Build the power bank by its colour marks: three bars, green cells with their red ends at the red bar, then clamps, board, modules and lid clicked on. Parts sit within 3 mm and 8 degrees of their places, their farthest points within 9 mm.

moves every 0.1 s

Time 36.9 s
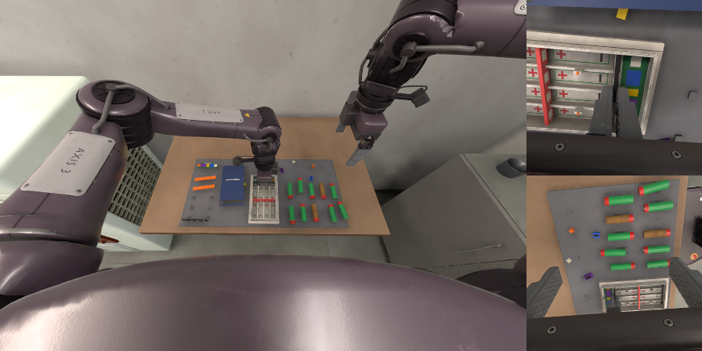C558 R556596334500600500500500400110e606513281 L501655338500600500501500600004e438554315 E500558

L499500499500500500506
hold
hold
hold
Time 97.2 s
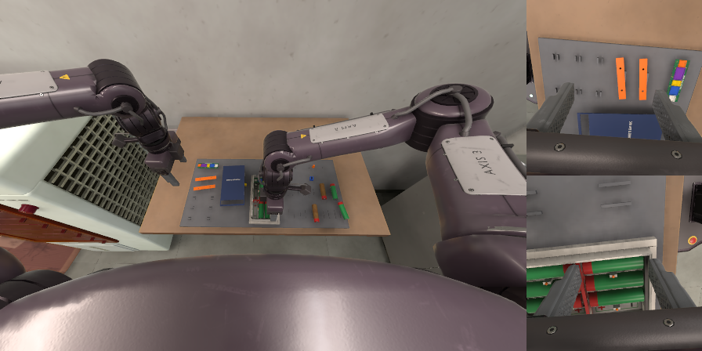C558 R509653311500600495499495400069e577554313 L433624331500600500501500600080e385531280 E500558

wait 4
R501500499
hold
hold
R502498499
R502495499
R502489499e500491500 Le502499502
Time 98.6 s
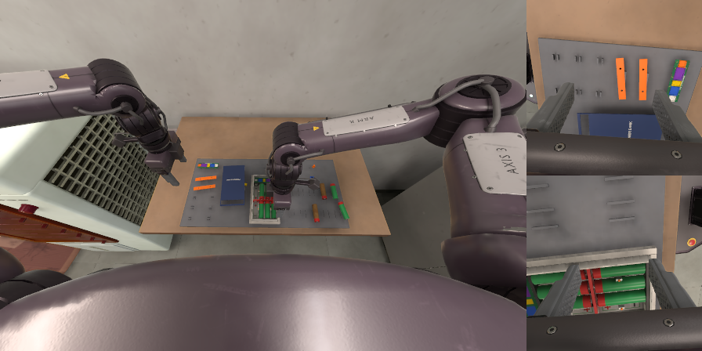C558 R516647313500600495499495400069e584550311 L434623331500600500501500600080e385530280 E500558

R547499514
R550500515501500500500
R551500515502500500500e535492477
R551499515
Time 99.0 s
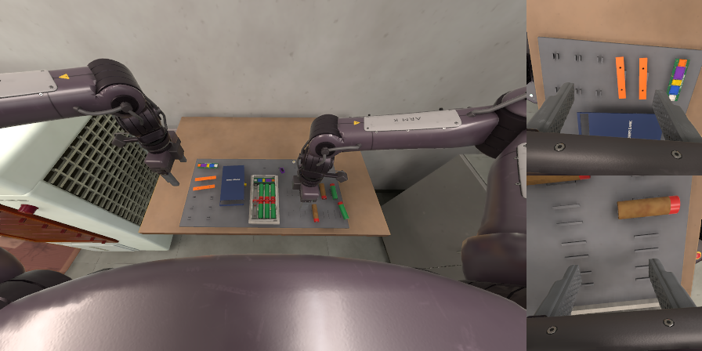C558 R537647320499600497499497400069e601547301 L433623331500600500501500600080e385530280 E500558

R551499515502501499500
R551500516
R549500516501500500500
R543500513501500500500
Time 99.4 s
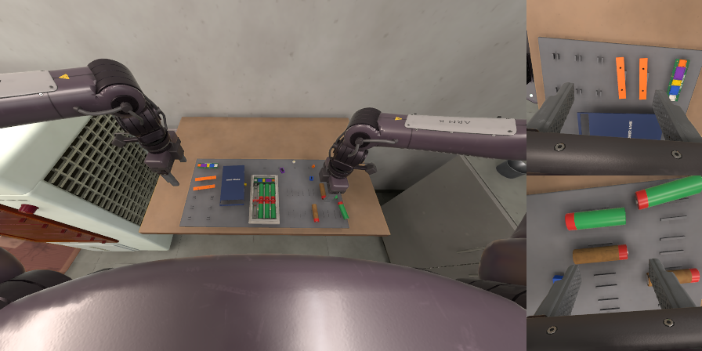C558 R559647327500600499498499400069e614547289 L433623331500600500501500600080e385530280 E500558

R534501510
R520505506501500499500
R509508502
R503506500
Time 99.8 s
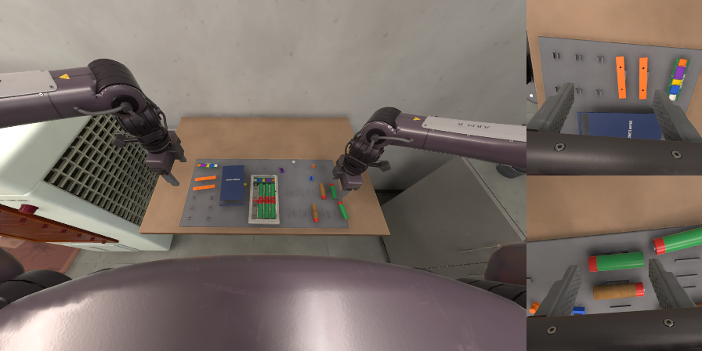C558 R570650331500600500498500400069e617548285 L433623331500600500501500600080e384530280 E500558

hold
hold
hold
hold
R499499499
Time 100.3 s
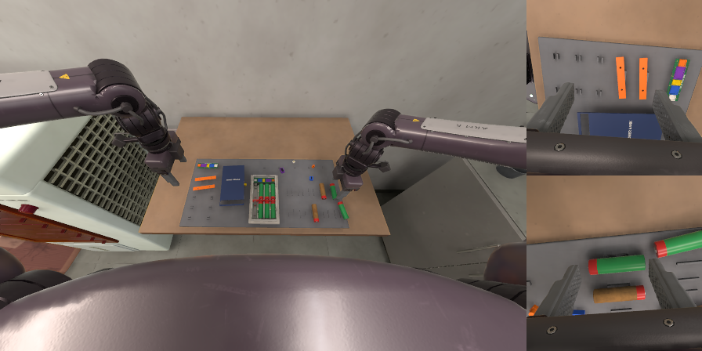C558 R570650331500600500498500400069e617548285 L433623331500600500501500600080e385530280 E500558

R498499499e498496503
hold
R499499499
hold
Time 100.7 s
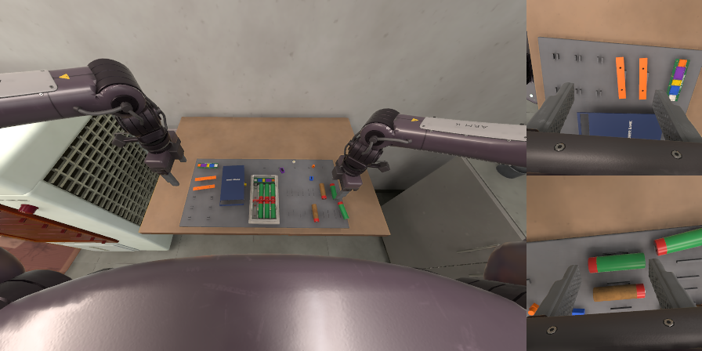C558 R569650331500600500498500400069e617547285 L433623331500600500501500600080e385530280 E500558

hold
R500499498500488500461
R500499496500475500500
R500499496500471500500
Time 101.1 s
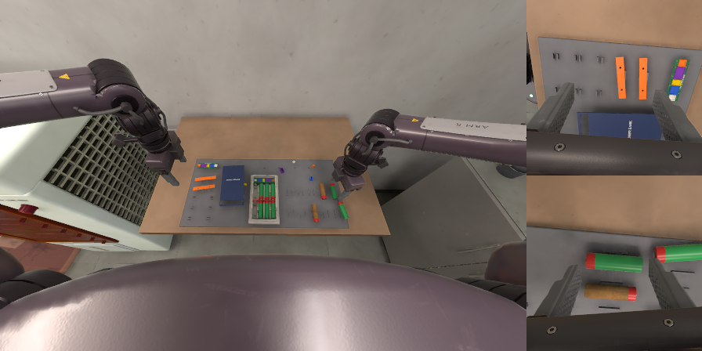C558 R569650330500600500523500403067e617547285 L433623331500600500501500600080e385530280 E500558

R500499496500471500500
R499500495500471501500
R499500495500471501500
R500499496500471500500e499502501
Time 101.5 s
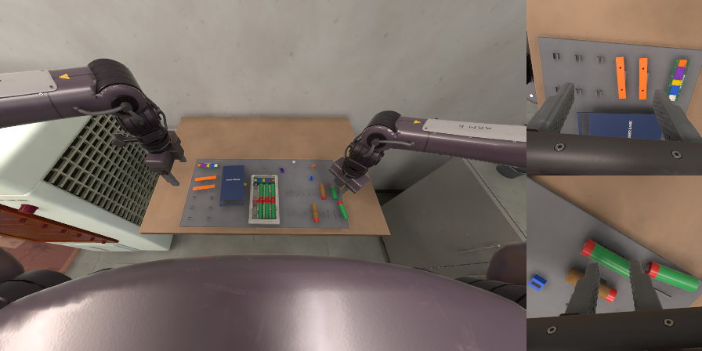C558 R569650329500600500563500422030e617546284 L433623331500600500501500600080e385530280 E500558

R500499496501471500500
R499499496501471500500
R499499496500471500500
R500499496500471500500
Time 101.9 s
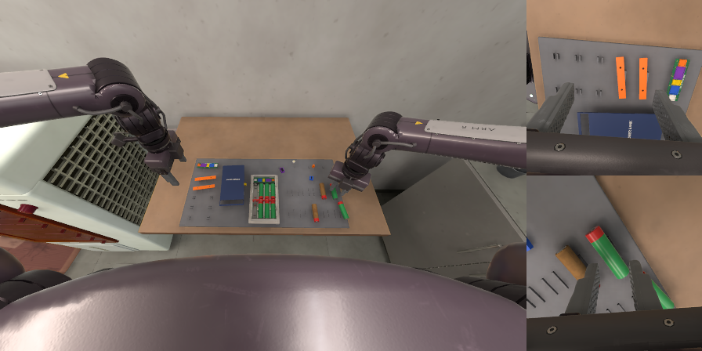C558 R569650327500600500590500457030e618546284 L433623331500600500501500600080e385530280 E500558

R500500496500470500500e499503501
R500500496500470500500e499504501
R500500496500473500500
R500501498501484500500
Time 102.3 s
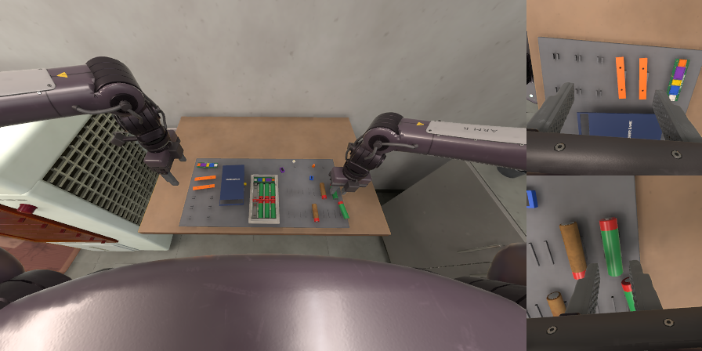C558 R569650326500600500600500498030e618546283 L433623331500600500501500600080e385530280 E500558

R500504498500495500500
R500506498
R500506500
R500507500
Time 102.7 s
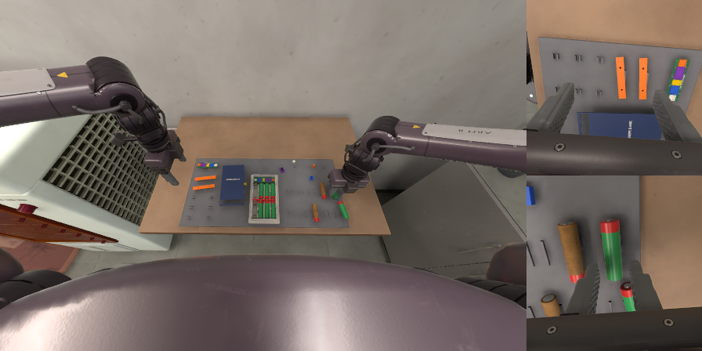C558 R569652326500600500600500500030e618547284 L433623331500600500501500600080e385530280 E500558

R500508498
R500508498
R500505499500500500482
R500502499
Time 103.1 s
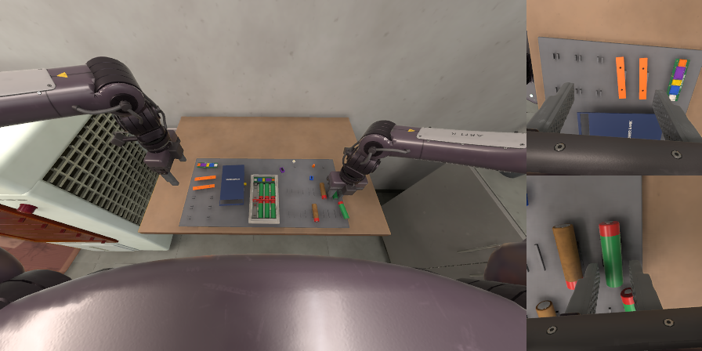C558 R569655326500600499600500500030e617548285 L433623331500600500501500600080e385530280 E500558

hold
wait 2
R500500499
hold
hold
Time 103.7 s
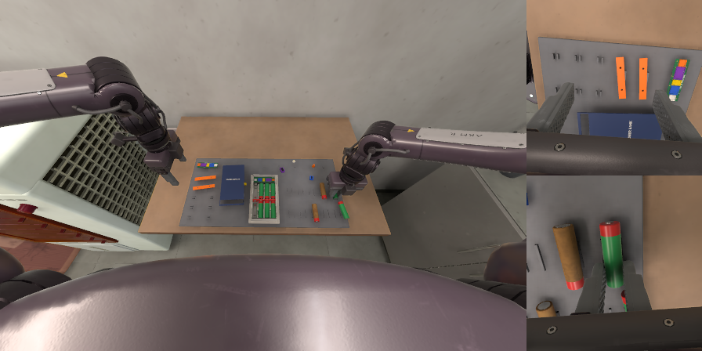C558 R569656326500600499600500500017e617548285 L433623331500600500501500600080e385530280 E500558

R500493499
R500487499
R498480499
R495477498
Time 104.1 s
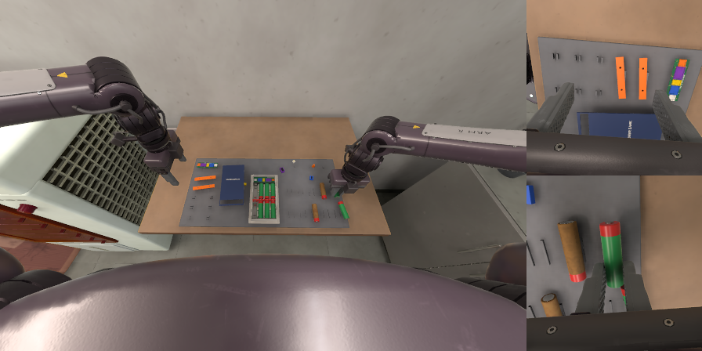C558 R568650326500600500600500500017e618547283 L433623331500600500501500600080e385530280 E500558

R485483495
R474492492
R463497490
R456499489e476498528
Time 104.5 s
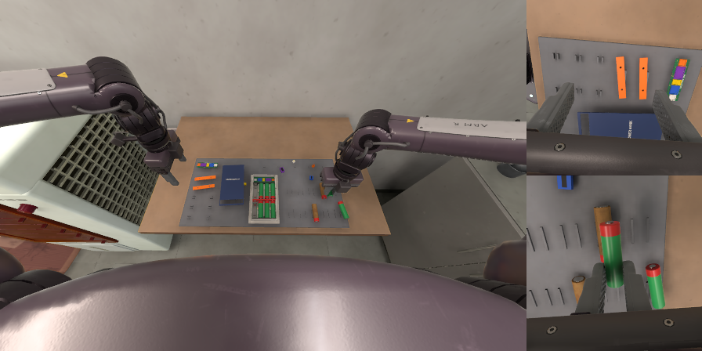C558 R557646323500600499600500500017e614546288 L433622331500600500501500600080e384530280 E500558

R453499488e471498530
R452500487e470500529
R452500487
R453499487
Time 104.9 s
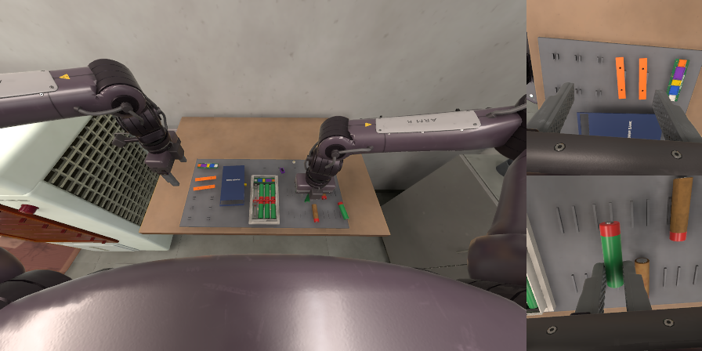C558 R536647318500600499600500500017e601546301 L433624331500600500501500600080e385530280 E500558

R452499487
R452499487
R452499487
R453499487e456503516
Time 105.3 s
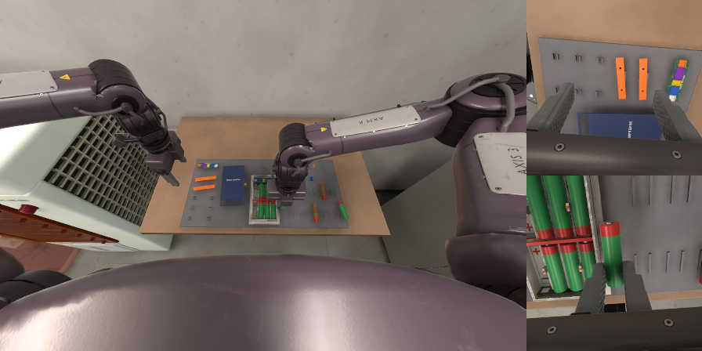C558 R515647312500600499600500500017e582549311 L433624331500600500501500600080e385530280 E500558

R455499487e454504512
R458500488e459504509
R467501490501501501500
R477502493
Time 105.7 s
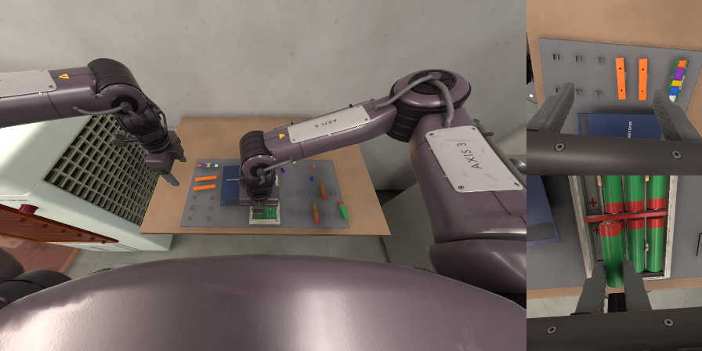C558 R497647308500600500600500499017e565551315 L434623331500600500501500600080e385530280 E500558

R489506496
R497508498
R500505499
R501501500500500500500
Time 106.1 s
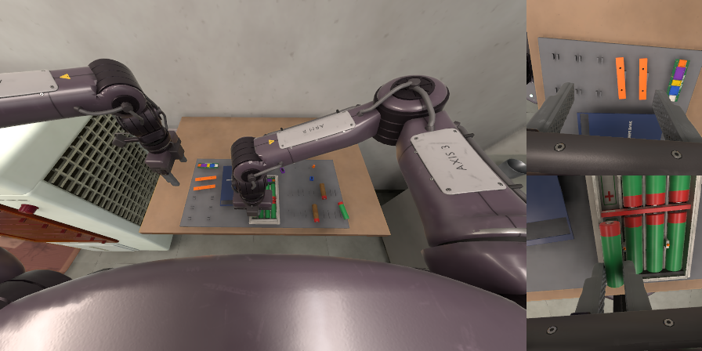C558 R493650307499600500600501499017e561553315 L434623331500600500501500600080e385530280 E500558

hold
hold
hold
hold
R502499499
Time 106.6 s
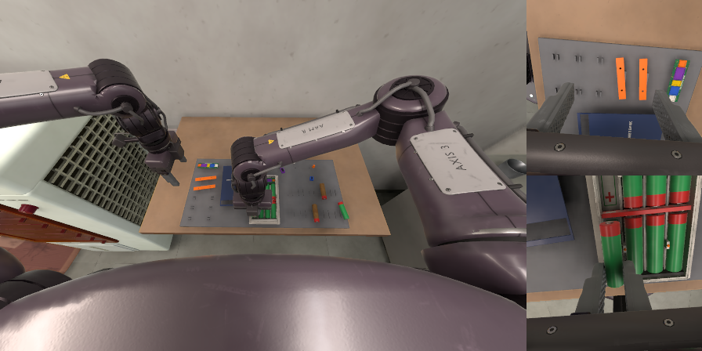C558 R493650307500600500600500499017e561553315 L434623331500600500501500600080e385530280 E500558

R503499499
hold
hold
hold
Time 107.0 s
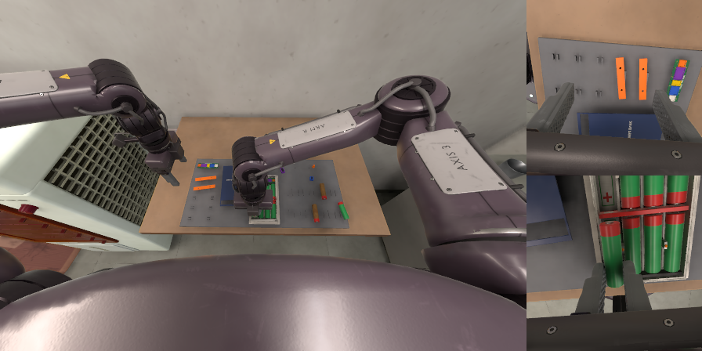C558 R493650307500600500600500499017e561553315 L434623331500600500501500600080e385530280 E500558

R500503501500501500500
R500506502
R501504501500501500500
R501502500
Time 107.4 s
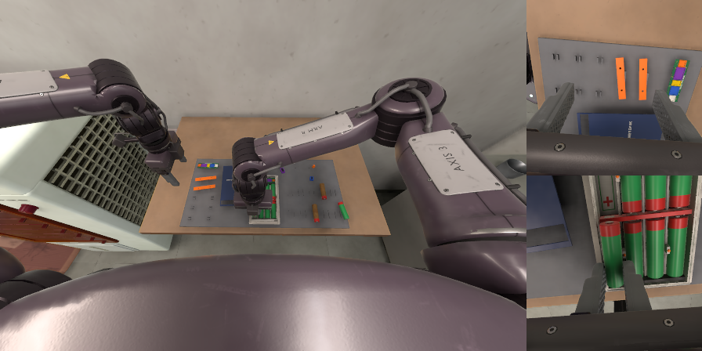C558 R493652308500600500600500497017e561554315 L434623331500600500501500600080e385530280 E500558

hold
R501502498
hold
R501501498499500500510
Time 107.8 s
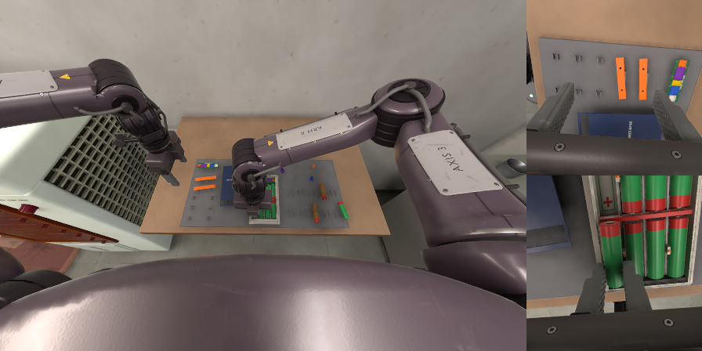C558 R493652308500600501600500497017e560554315 L434623331500600500501500600080e385530280 E500558

R501501498499500500506
hold
hold
hold
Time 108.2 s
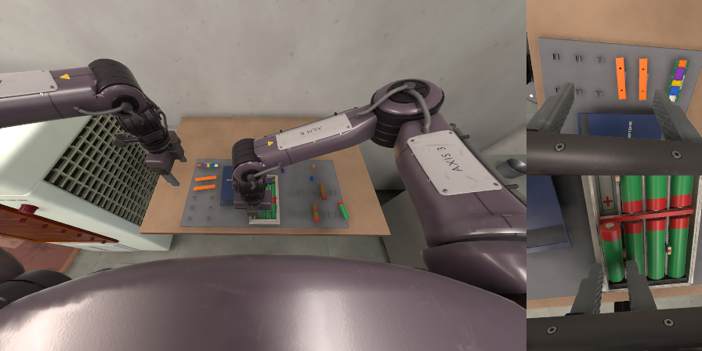C558 R493652308500600500600500497023e560554315 L434623331500600500501500600080e385530280 E500558

hold
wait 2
R501498503500500500504
R501497508
R502498514500499500500
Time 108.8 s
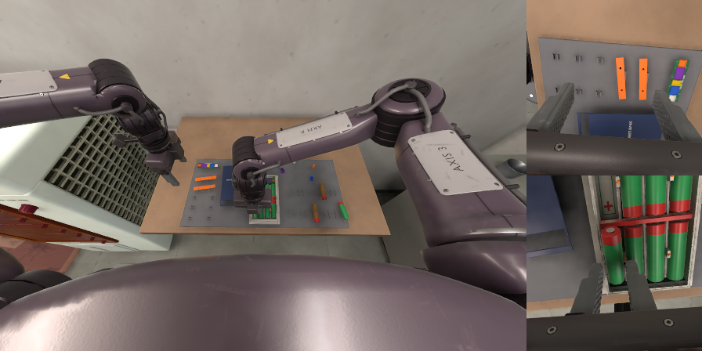C558 R493652310500600500600500497023e561554315 L434623331500600500501500600080e385530280 E500558

R502499518
R501499517500499500500
R501499513501499500500
R501500506
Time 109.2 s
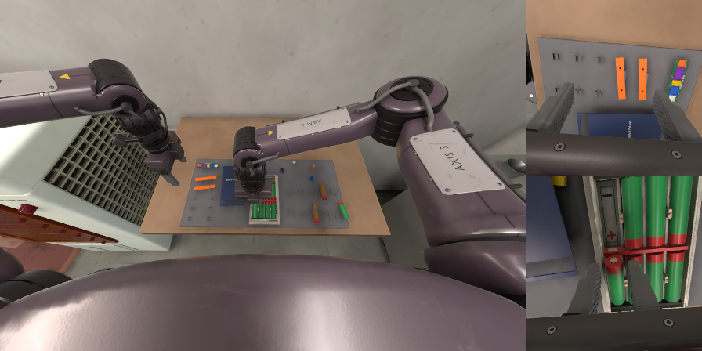C558 R493652317500600500600500499027e561553315 L434623331500600500501500600080e385530280 E500558

hold
hold
R501499499500500500486
hold
hold
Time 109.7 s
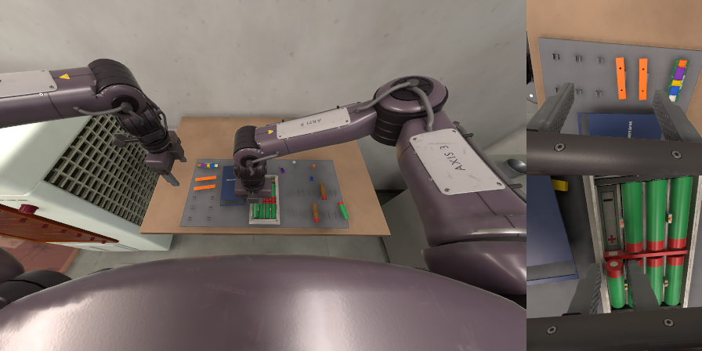C558 R493652318500600500600500499027e561553315 L434623331500600500501500600080e385530280 E500558

hold
hold
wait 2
R501499498
R501499497
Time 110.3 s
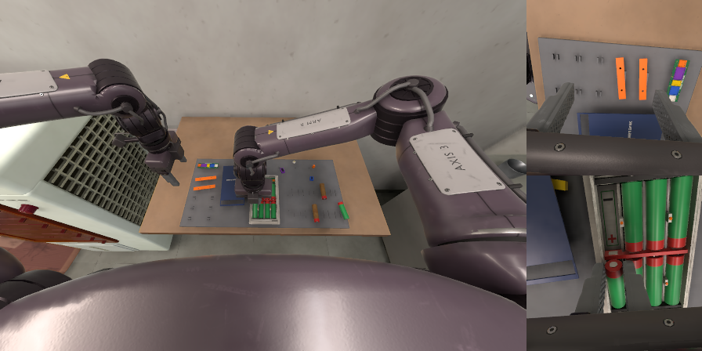C558 R493652317500600500600500499018e561553315 L434623331500600500501500600080e385530280 E500558

R501499497
R501500497
hold
R501501498500500500510
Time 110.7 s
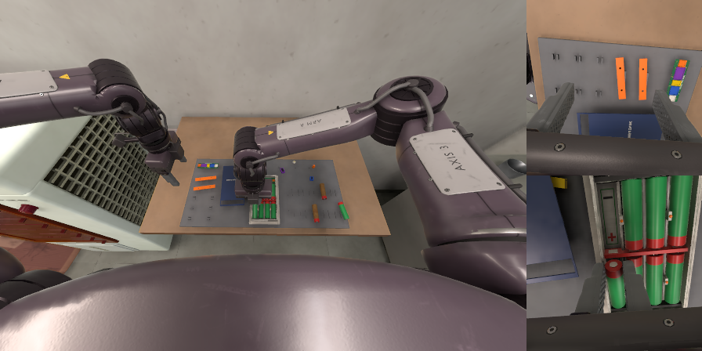C558 R493652317500600500600500499018e561553315 L434623331500600500501500600080e385530280 E500558

R501501498500500500506
R501501498
hold
hold
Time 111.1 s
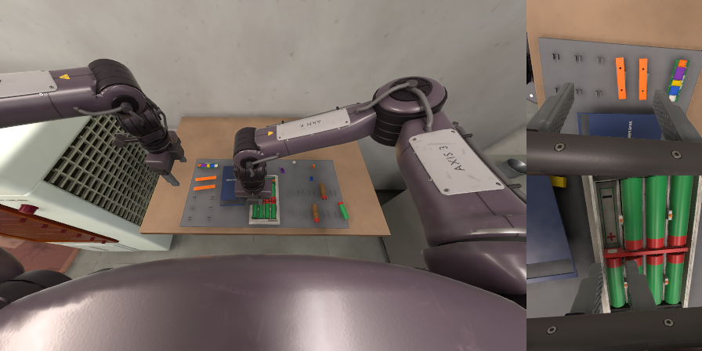C558 R493652317500600500600500499024e561553315 L434623331500600500501500600080e385530280 E500558

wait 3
R501498499
R501496499500500500540
R502491499500500500540
R505487498500502501540
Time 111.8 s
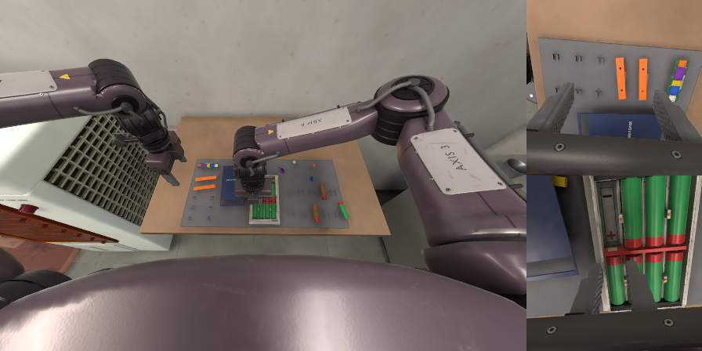C558 R494650317500600500600500499031e561552315 L434623331500600500501500600080e385530280 E500558

R514489498500507501540
R525494497500512500531
R537498497500518500500
R545500496500523500500e542499491
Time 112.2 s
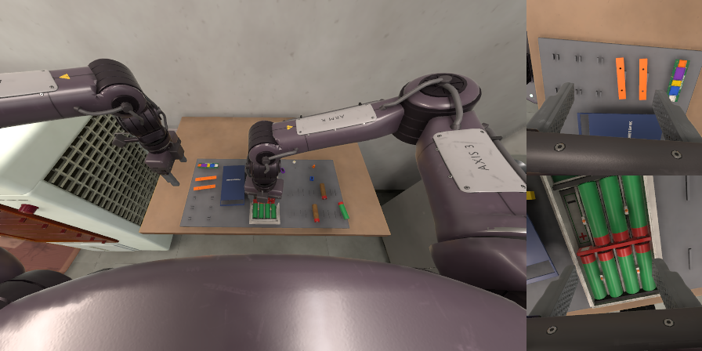C558 R504647316500600500598500480076e573551314 L434623331500600500501500600080e386530280 E500558

R549500496500524500500
R549499496500525500500
R550499495500526500500
R551500495500526499500
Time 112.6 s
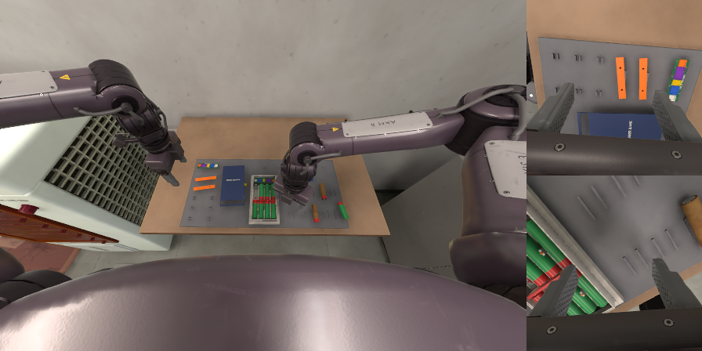C558 R525647315499600500583501444076e594552306 L433624331500600500501500600080e385530280 E500558

R551500496499525499500
R550500496500525500500
R549500496500525500500e538498465 Le503500503
R549500495500525500500e533497463
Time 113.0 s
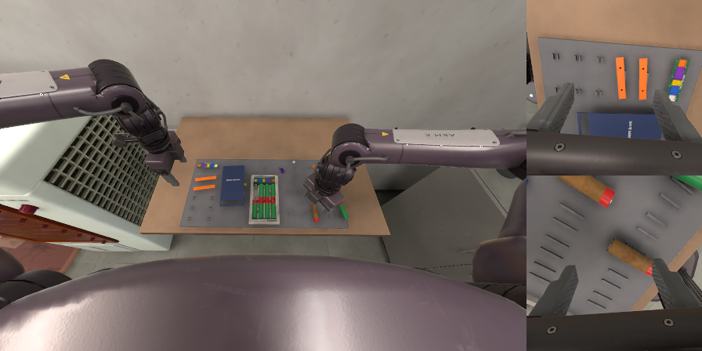C558 R547647313500600500555500417076e612552291 L433623331500600500501500600080e385530280 E500558

R548499496500525500500
R546499496500524500500
R540501497500520499500
R532502497500515499500
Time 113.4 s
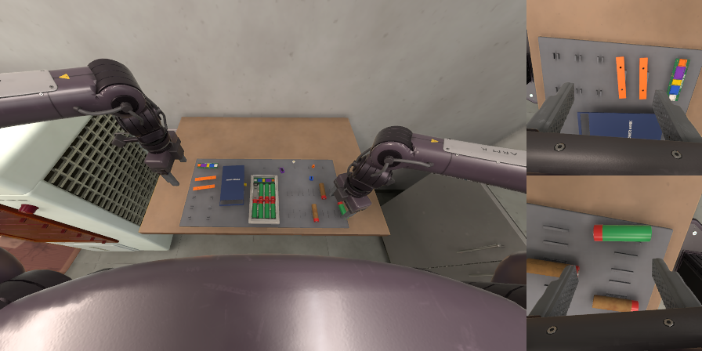C558 R567648312500600500522500402076e624552273 L433623331500600500501500600080e384530280 E500558

R519505498500509500500
R508508499500504500500
R502506499500502499500
hold
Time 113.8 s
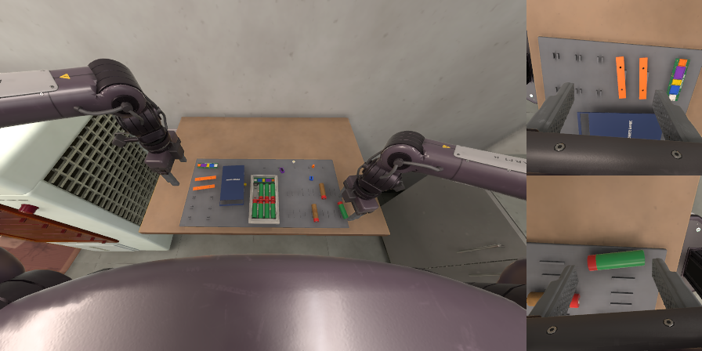C558 R573650312500600500513500401076e626553269 L433623331500600500501500600080e385530280 E500558

hold
hold
hold
hold
R499499500
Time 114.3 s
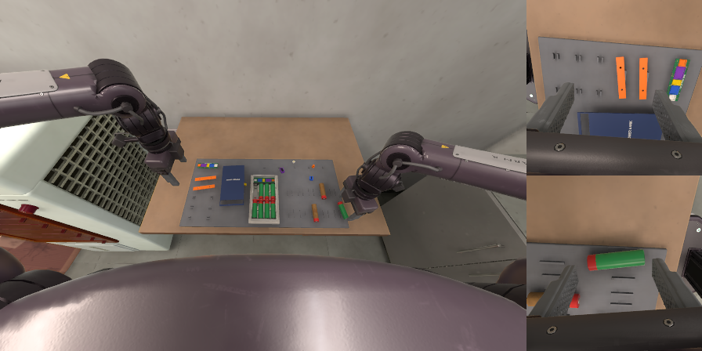C558 R573650312500600500513500401076e626553269 L433623331500600500501500600080e385530280 E500558

R498499500
hold
hold
hold
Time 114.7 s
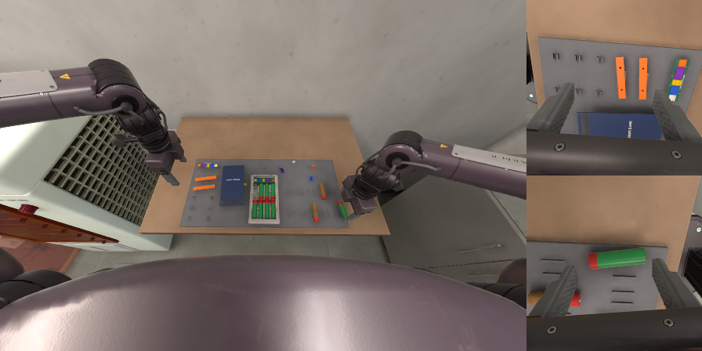C558 R572650312500600500513500401076e626553270 L433623331500600500501500600080e385530280 E500558

R500505497500498500500
R501511496
R501511497500498500500
R500507499
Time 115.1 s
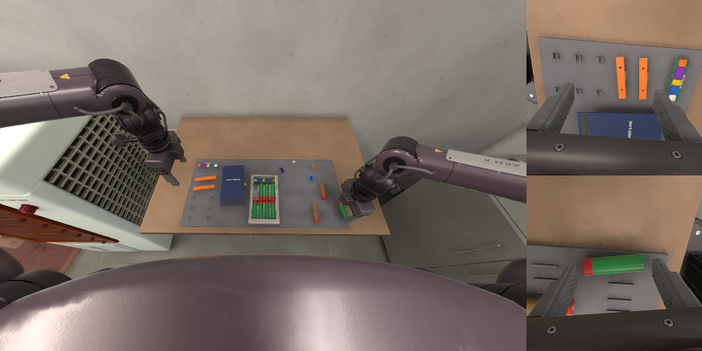C558 R573654311500600500516500401076e626554270 L433623331500600500501500600080e385530280 E500558

R500503499
hold
hold
R499500499500499500482
hold
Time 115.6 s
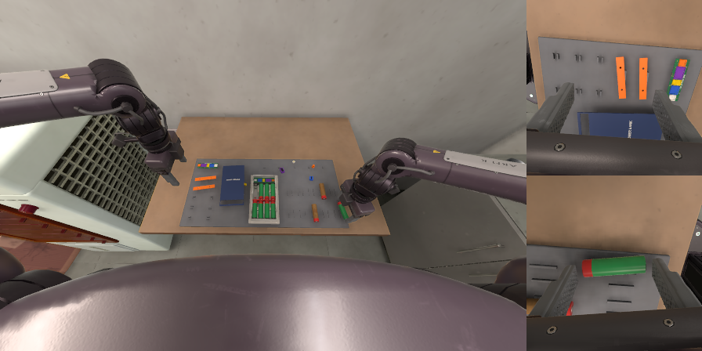C558 R573655311500600500517500401076e626555270 L433623331500600500501500600080e385530280 E500558

hold
R500499499
hold
hold
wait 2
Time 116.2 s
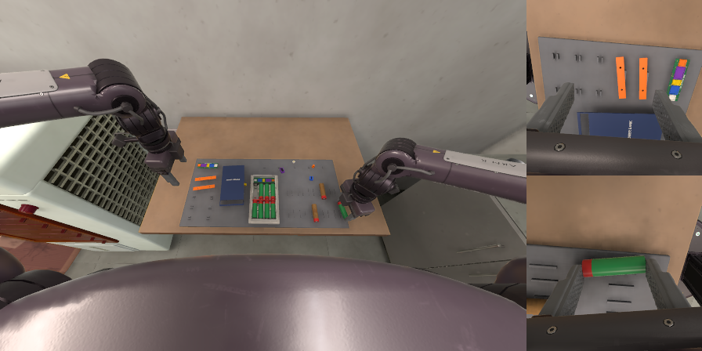C558 R573655311500600500517500401063e626555270 L433623331500600500501500600080e385530280 E500558

R500493499
R500485499
R497479499500498500500
R493477500500493500500
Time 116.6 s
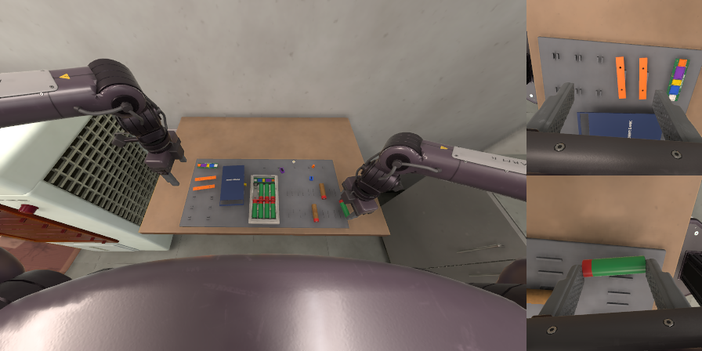C558 R572649311500600500518500402063e626553269 L433623331500600500501500600080e385530280 E500558

R484485503500483500500e493492514
R474494506501473500500e487493527
R466498508501464500500e483496533
R461499508501458501500e479497535
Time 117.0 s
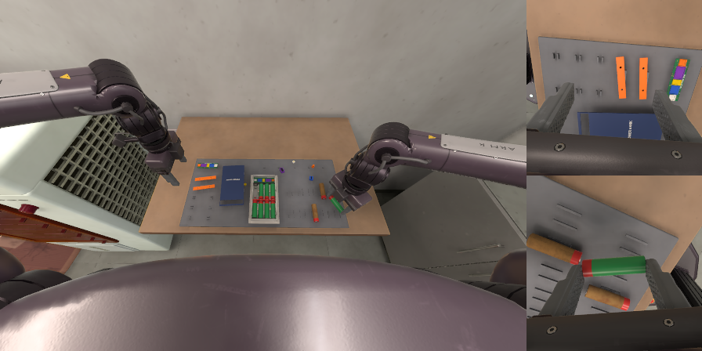C558 R562645314500600501554501416063e621551279 L433623331500600500501500600080e385530280 E500558

R458499508501455501500e474497537
R457499508501455501500e470497537
R458500508500455501500e467496535
R459499508500456502500e466494531
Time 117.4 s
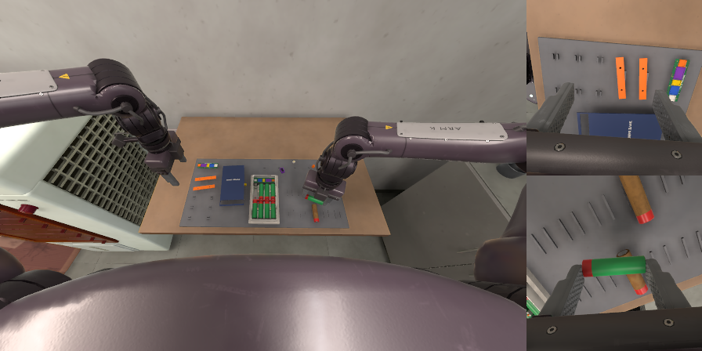C558 R543645318498600500596502471063e609548295 L433623331500600500501500600080e385530280 E500558

R460499509500456502500e465495528
R460499509501456502500
R459500508500455502500
R458499509500454501500
